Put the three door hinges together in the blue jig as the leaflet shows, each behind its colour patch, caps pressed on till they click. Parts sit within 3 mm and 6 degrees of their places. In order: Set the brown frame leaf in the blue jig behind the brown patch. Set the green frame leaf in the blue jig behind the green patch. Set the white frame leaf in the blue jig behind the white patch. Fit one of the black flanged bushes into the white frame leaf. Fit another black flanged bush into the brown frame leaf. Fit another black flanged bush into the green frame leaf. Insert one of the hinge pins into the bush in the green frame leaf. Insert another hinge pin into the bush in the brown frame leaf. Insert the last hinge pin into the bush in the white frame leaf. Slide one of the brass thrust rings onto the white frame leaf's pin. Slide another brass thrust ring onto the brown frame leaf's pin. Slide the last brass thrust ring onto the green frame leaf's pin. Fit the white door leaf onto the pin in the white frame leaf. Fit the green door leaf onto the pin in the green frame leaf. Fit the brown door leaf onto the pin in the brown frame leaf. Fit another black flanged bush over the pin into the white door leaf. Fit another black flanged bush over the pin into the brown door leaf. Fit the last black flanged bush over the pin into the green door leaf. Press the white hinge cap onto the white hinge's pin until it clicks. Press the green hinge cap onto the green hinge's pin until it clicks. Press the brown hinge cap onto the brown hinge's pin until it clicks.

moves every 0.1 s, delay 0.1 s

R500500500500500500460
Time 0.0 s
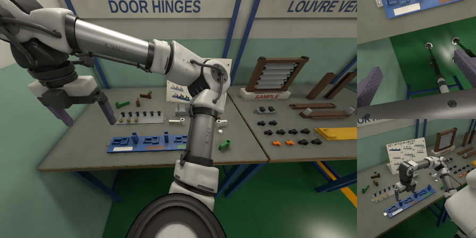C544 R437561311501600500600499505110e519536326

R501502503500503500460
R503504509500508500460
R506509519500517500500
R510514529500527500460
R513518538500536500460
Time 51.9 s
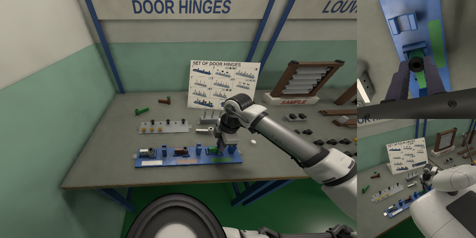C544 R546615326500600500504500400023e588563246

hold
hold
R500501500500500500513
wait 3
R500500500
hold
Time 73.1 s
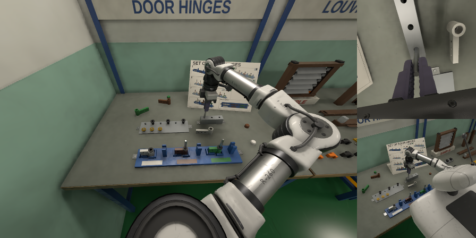C544 R536602378501600500504500400009e573555295

R471477477
R460481468
R454486462
R451490460
R451493460e496485496
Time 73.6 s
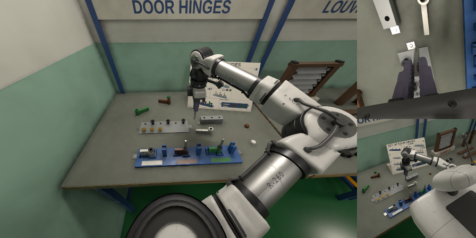C544 R518591362501600501504501400009e572547292

R451494460e493484499
R450495460e492492507
R450497460e492503516
R450499460500499501500e488499518
R450500460e483494519
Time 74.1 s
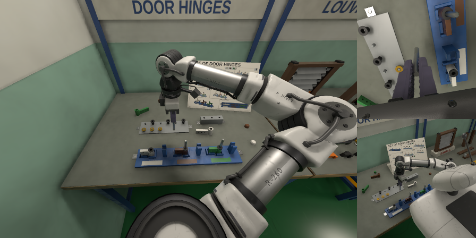C544 R491589341502600501504501400009e569542294

R451502461e479501527
R455505464e477501528
R467507474e481499521
R480507483e487505516
R491505492e494508510
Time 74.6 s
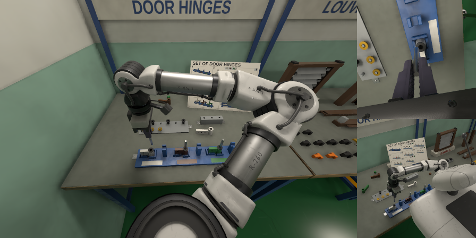C544 R470591323502600501505501400009e558540306

R497502498e498504504
Re499501501
hold
R500501501
R500506501
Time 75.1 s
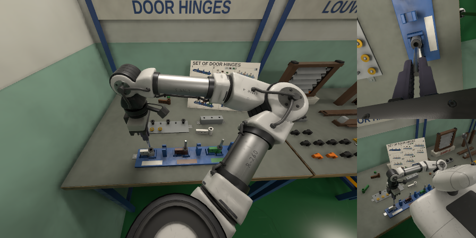C544 R469592322501600501505501400009e557542308

R500511501499500499500
R501512501
R500510501
R500509500
R500507500
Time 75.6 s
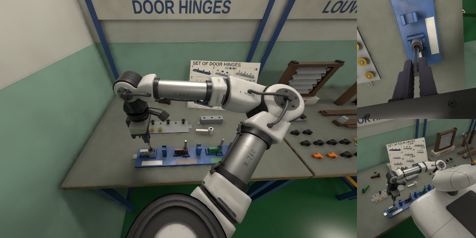C544 R469597322502600500505500400009e557544309

R500507500
R500508500
R500510500
R500512500
R500513500
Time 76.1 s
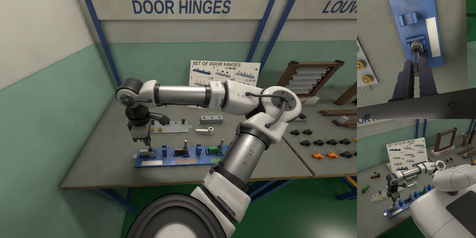C544 R469602322502600500505500400009e557546310

R500512500
R500508500
R500505500
R500503500
hold
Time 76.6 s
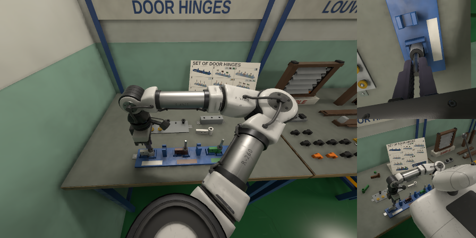C544 R469607322502600500505500400009e557548311

hold
R500500500500500500513
hold
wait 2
R500498500
R499491500
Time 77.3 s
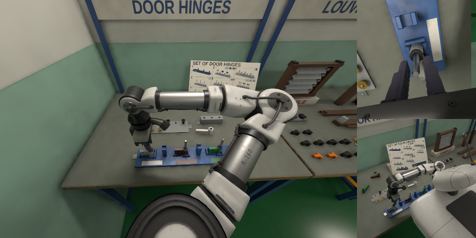C544 R469607322502600500505500400022e557548311

R499483502500500500513
R496477511
R491475522
R484485536500500501500
R479498547
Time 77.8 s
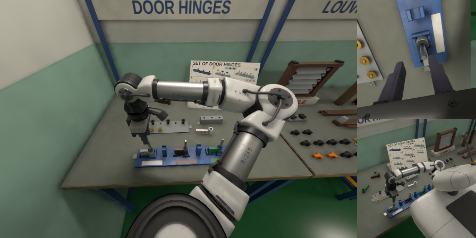C544 R467598327502600500505500400035e554545312

R478513552
R478523552
R481532546501501501500
R484536537
R490532524
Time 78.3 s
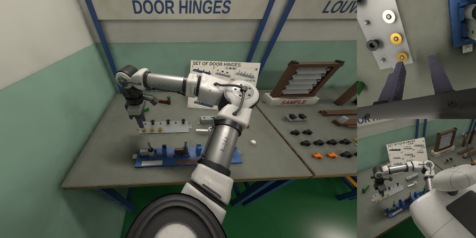C544 R456603351501600499505499400035e541550324

R495523511
R499512503
hold
R500501500
hold
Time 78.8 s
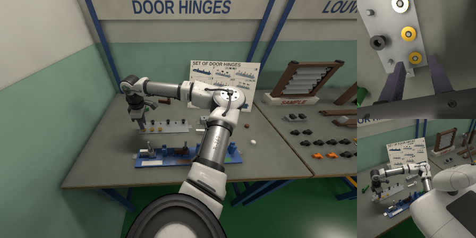C544 R453615359500600500504500400035e537555327

R500501500
R498506501
R497512502
R496517502
R497518502
R498515502
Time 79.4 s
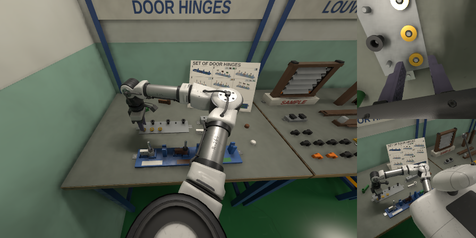C544 R452620360500600500504500400035e536557328

R500511501
R500505500
hold
hold
R500500500500500500485
hold
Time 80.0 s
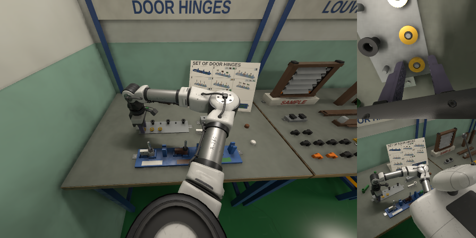C544 R451625360500600500504500400035e536560329

hold
hold
hold
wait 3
R500495500
R500489499
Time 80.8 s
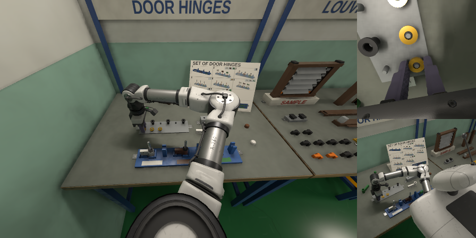C544 R451625360500600500504500400023e536560329

R502482496
R504476490
R509469480
R513463471
R516462464500499500500
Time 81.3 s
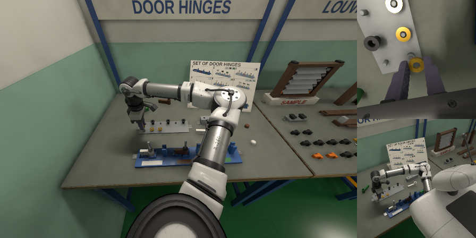C544 R453614356500600500504500400023e539554326

R518464461
R520466458
R520469456
R519474457
R517480462
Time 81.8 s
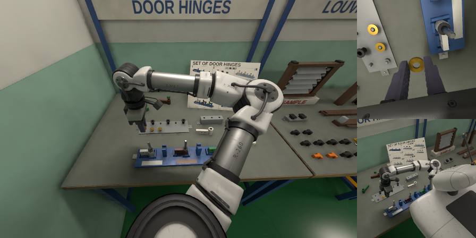C544 R463595335500600501505501400023e551543314

R513490473
R508499484
R503502493
hold
hold
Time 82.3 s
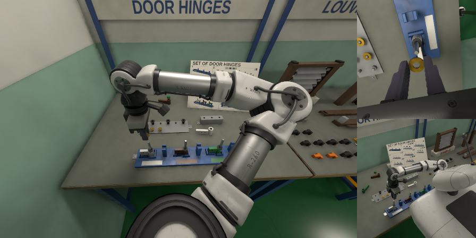C544 R469590322500600501505501400023e557541307

hold
R500508500499500500500
R500516500
R500520500
R500519501
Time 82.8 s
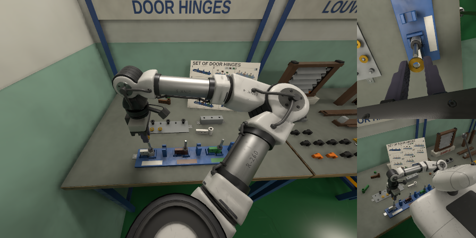C544 R469594322500600499505499400023e557543308

R500514500
R501510500
R500507500
R500507500
R500507500
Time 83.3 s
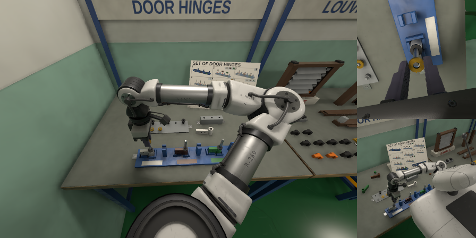C544 R469601322500600499505499400023e558546309

R500509500
R500512500
R500516500
R500518500
R500518500
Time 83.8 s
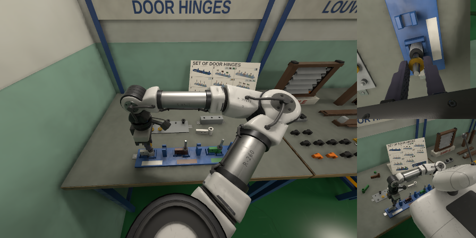C544 R469608322500600499504499400023e558548310

R500515500
R500511500
R500507500
R500505500
hold
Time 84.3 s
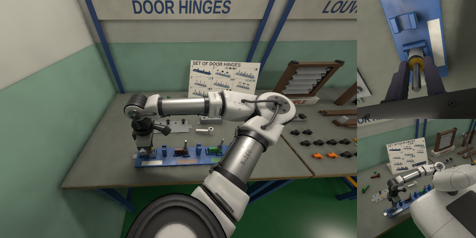C544 R469614322500600500505500400023e558551311

hold
hold
hold
R500500500500500499512
hold
hold
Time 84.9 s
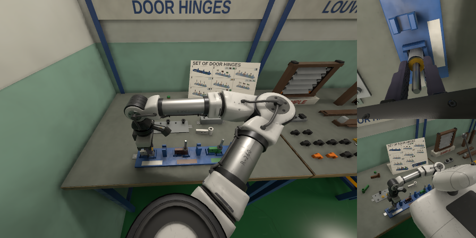C544 R469614322501600500505500400023e558551311

hold
hold
hold
R500496500
R500489500
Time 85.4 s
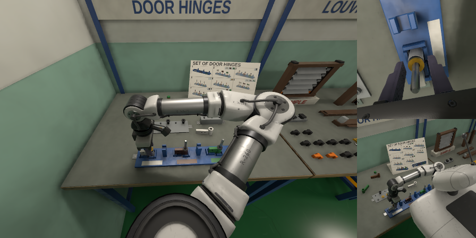C544 R469614322501600500505499400035e558551311

R500477501
R500463503
R499460510
R497467519
R496482530
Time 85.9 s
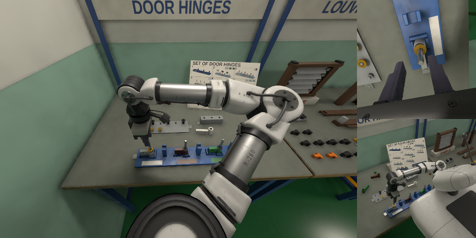C544 R469599325501600500505500400035e557545310

R495498541
R494514548500500501500
R494525549
R494532546
R494535540
